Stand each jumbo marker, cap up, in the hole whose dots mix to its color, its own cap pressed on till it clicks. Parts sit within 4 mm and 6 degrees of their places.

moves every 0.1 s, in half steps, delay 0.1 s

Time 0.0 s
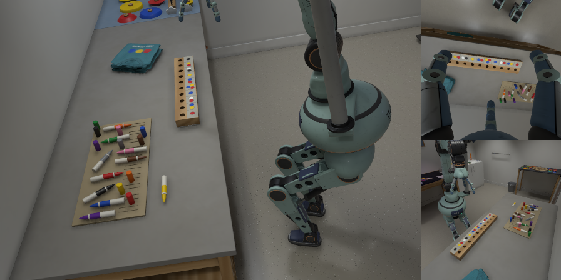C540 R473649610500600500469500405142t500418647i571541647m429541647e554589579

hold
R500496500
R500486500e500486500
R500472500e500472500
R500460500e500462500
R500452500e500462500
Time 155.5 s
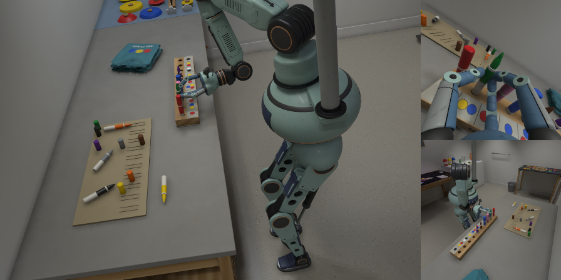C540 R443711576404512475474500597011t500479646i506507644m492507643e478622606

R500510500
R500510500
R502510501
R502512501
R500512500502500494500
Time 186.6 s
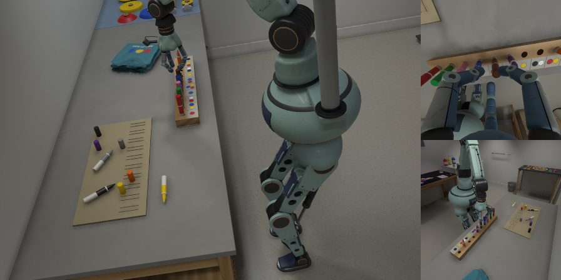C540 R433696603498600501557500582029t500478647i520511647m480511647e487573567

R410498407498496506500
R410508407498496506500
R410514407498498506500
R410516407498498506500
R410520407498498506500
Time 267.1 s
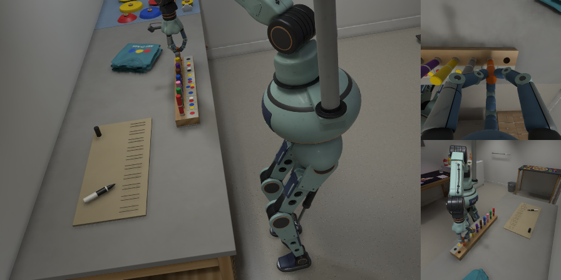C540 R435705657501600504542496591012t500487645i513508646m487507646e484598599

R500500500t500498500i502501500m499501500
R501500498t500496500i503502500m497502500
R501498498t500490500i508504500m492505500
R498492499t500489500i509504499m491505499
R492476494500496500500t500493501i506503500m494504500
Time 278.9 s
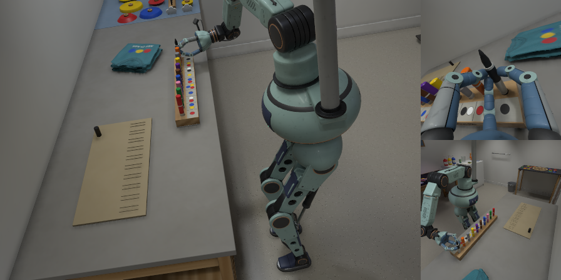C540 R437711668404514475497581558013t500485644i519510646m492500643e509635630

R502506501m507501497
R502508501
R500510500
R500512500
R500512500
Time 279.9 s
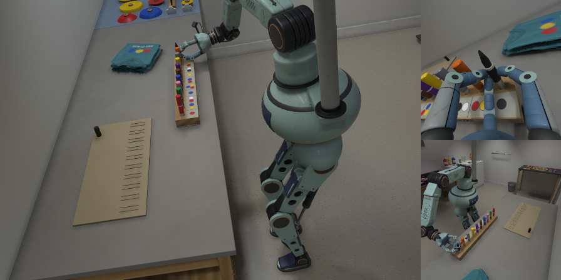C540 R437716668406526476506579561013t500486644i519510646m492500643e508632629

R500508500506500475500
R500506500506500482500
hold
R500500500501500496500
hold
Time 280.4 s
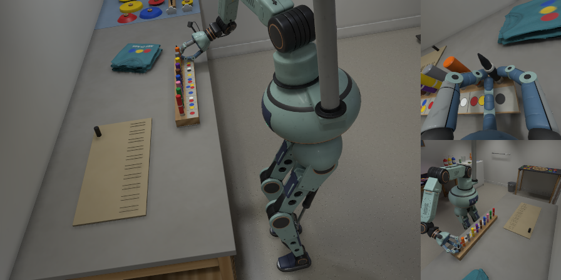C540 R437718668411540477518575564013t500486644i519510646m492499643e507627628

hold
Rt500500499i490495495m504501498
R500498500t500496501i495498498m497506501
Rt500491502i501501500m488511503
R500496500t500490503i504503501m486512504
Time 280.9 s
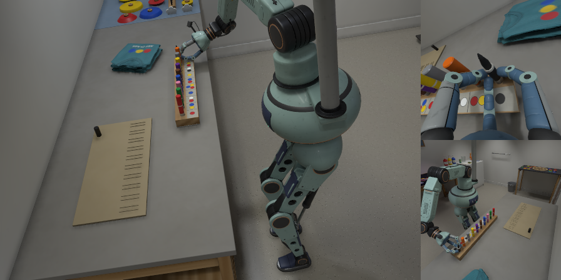C540 R437718668412541477518575564015t500483644i518510646m491501643e507626628

R500496500t500491503m487511503
R500496500t500496501m489510502
R507486500t500499500m490509502
R516472502501498496500m490509502
R528448503503498490500
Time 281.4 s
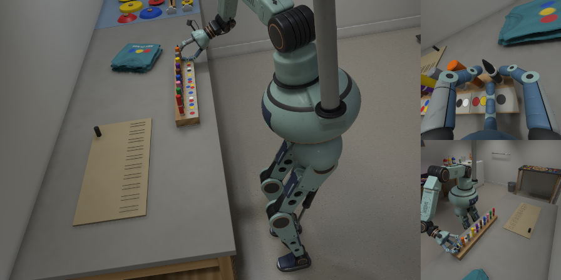C540 R438715668412542477519575564036t500474647i522513647m477514646e508622627

R537426497504498481500m501499500
R532410469504496474500m504496500
R518410434504494471500t500503500i498499500
R488428405502492470500m505497500
R462456386502490470500i497498499m503498499
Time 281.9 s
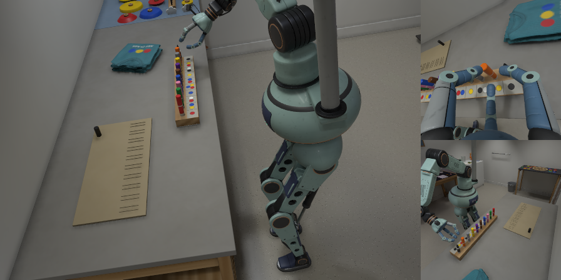C540 R445695659423559477531567567034t500476646i521513647m477513647e508593613

R441482380502490470500t500505498i492495497m507496497
R433494384504492471500t500502499i498498499m503498499
R428500388504492474500t500499501i501501501m500500501
R424504387506492475500t500498501
R421510391508494476500
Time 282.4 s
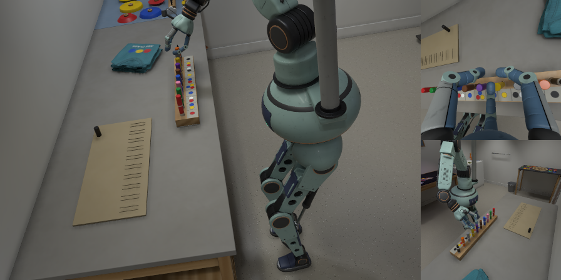C540 R428692628443578474543555572027t500478646i518510646m481511646e495580592

R422514393507494478500
R418516395507494480500
R417518397507494483500
R415520396509494484500
R415520399509496487500
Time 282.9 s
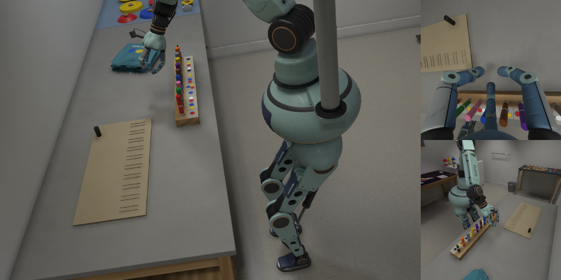C540 R406697600461589477548541578029t500478646i519512647m480512647e481582575

R413522399509496487500
R413524402508496489500
R412528404510498490500
R409530404511498491500
R407530407510498493500
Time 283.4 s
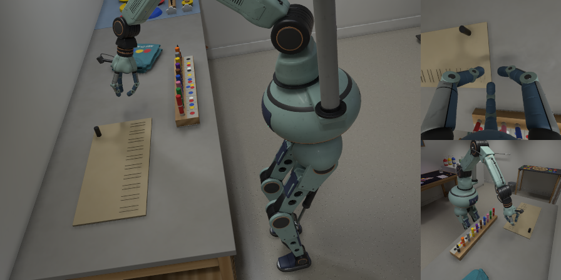C540 R382704573473595485549527583029t500478646i519512647m480512647e465596560

R408534413512500494500
R419536428515500493500
R430538447516500492500
R455536470514502495500
R481532489510502497500
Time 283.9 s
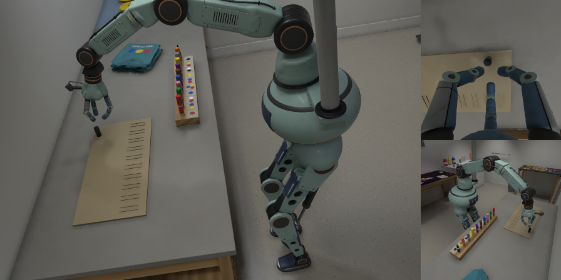C540 R361714554482598497550512586029t500478646i519512647m480512647e453622548

R494518498506502499500
hold
hold
hold
hold
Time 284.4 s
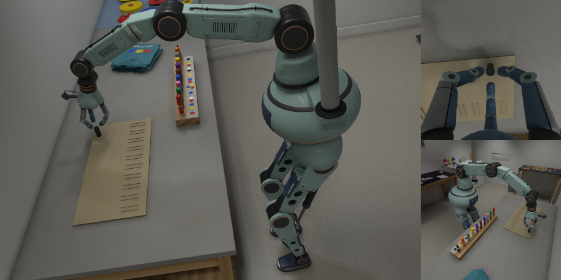C540 R360717554482598501551509585029t500478646i519512647m480512647e452626547

R500512500
R498524499
R498532499
R498528499t500504500i496497500m505497500
R498520499
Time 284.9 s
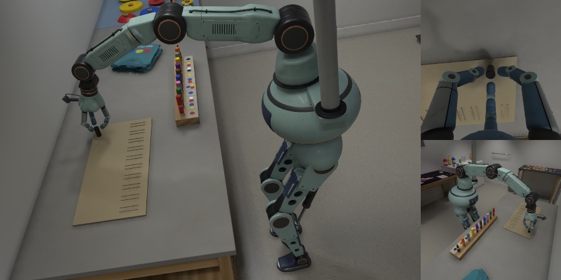C540 R360722553482598501551509585029t500478646i519512647m480512647e452630547

R500510500t500504500i496497500m505497500
R500504500t500504501i495497500m505497500
Rt500504501i495497500m505497500
Rt500505500i495497500m505497500
Rt500506497i492496496m508495496
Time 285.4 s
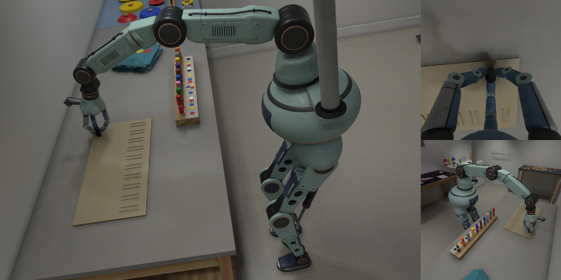C540 R359724553482598501551509585017t500483648i514508648m486508648e451631547

Rt500515491i480489486m520489486
Rt500524485i470483476m530483476
R499498502t500525484i469482474m531482474
R500482503
R504464508i470483475
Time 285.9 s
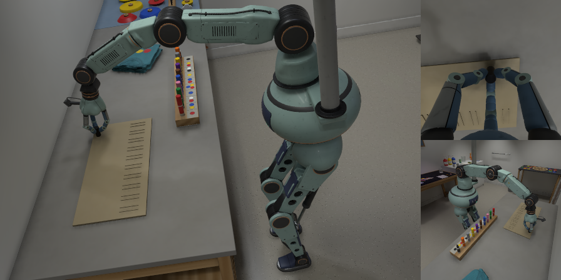C540 R360724554482598501551509585013t500485646i513507646m488507646e452630547

R517450527500500497500
R532444551i470483476
R547446574498500496500
R560450591499502494500
R565458602
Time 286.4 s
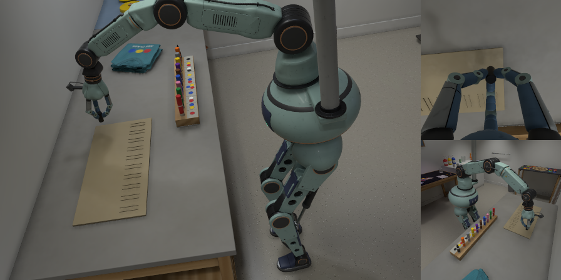C540 R368710566484599500552508585012t500486646i513507646m488507646e457611555

R565464602501502496500
R566468603499502494500
R565472602
R567474606501502496500
R566476603501502496500
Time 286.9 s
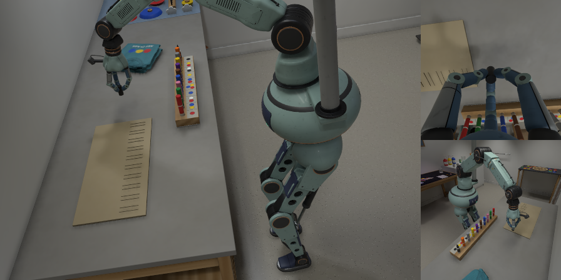C540 R386701594487599500553507584012t500486646i513507646m488507646e467597568

R565476604501502496500
R567476606
R566480603
R567480606502502497500
R567482606501502496500
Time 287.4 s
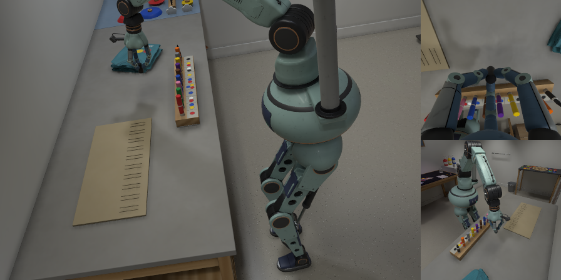C540 R404695622489599500554506584012t500486646i513507646m488507646e476592581

R567482606
R565484604501502498500
R568486607t500523486m531484475
R568488607501502498500
R565492604
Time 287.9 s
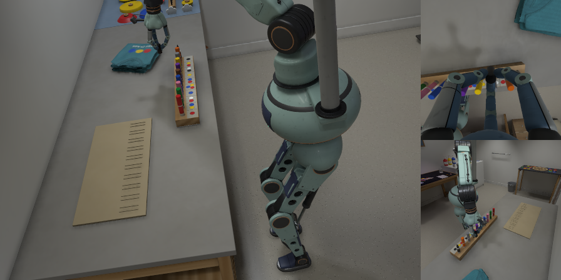C540 R423691650491600501556505583012t500486646i513507646m488507646e485593595

R559498592
R549508575
R529520546
R511528518500502500500
R502520504
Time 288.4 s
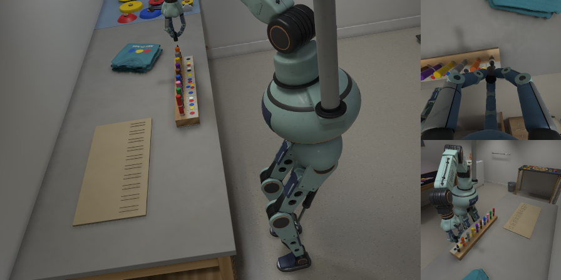C540 R435693669491600501556504583012t500486646i513507646m488507646e489599604

hold
hold
hold
hold
R498510496500500497500
R498522496
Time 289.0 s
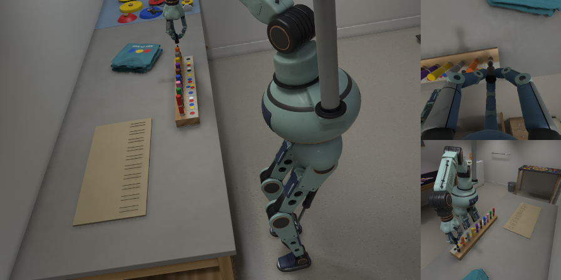C540 R436695670491600501557504582012t500486646i513507646m488507646e489600605

R498528499
R500528500
R500524500i469484476m531483474
R500520500
R500518500
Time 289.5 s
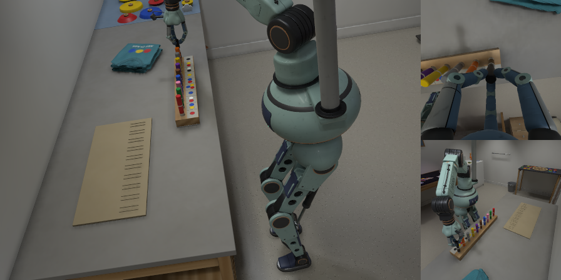C540 R435701669492600501557504582012t500486646i513507646m488507646e487603606

R500516500
R500514500
R500510500
R500510500
R500512500
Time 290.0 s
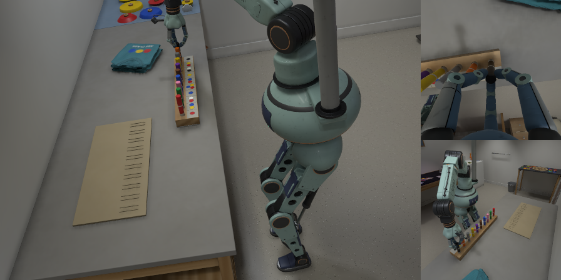C540 R435705669492600501557504582012t500486646i512508646m488507646e487604606

hold
hold
R501504498t500512494i484490490m517491490
R501498498t500501500i499500500m501500500
R500498500t500498500i501501500m498501500
Rt500496500i503502500m497502500
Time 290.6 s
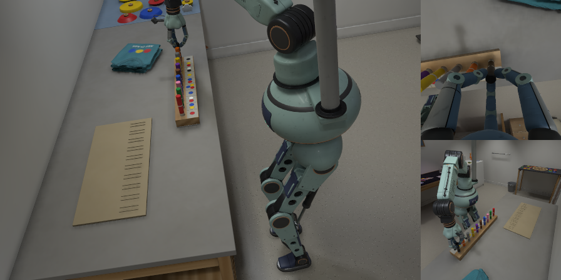C540 R435704669492600501557504582015t500484646i514509647m487508647e487604606

R500498500t500494499i504503499m495503499
R500492500t500494500i505503499m494503499
R500476500t500497500i504501500m496502500
R504460501t500494501i507503501m493503501
R514448501t500483501i516508501m485508501
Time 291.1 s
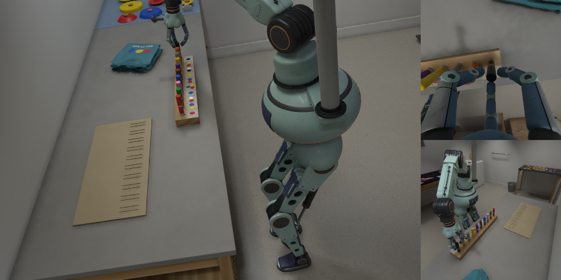C540 R435701669492600501557504582028t500478646i519511646m481511646e488602605

R525442503t500482500i516509500m484509500
R535446503t500487500i512507500
R542452503
R548458505
R552462506
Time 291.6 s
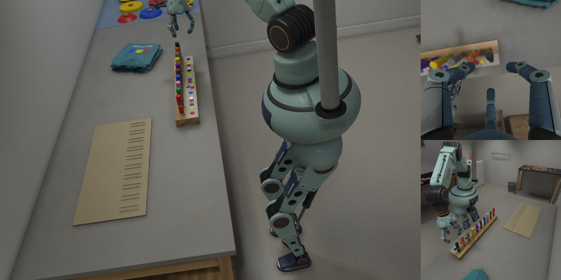C540 R444687670492600501557504582065t500459647i535520647m465520646e495590602

R544470505
R532480504
R516492502
R504496501
hold
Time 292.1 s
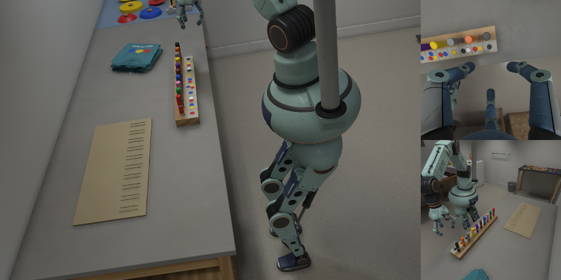C540 R453681671492600501557504582066t500459647i535521647m464520646e499586601

hold
hold
hold
hold
hold
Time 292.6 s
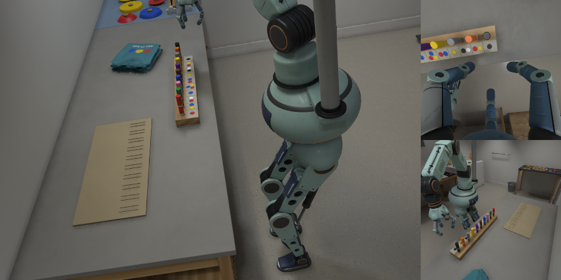C540 R453681671492600501557504582066t500459647i535521647m464520646e499586601

hold
hold
hold
hold
hold
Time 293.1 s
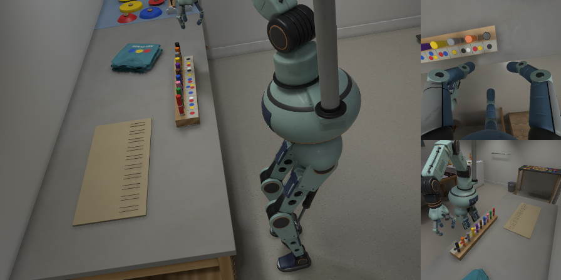C540 R453681671492600501557504582066t500459647i535521647m464520646e499586601

done
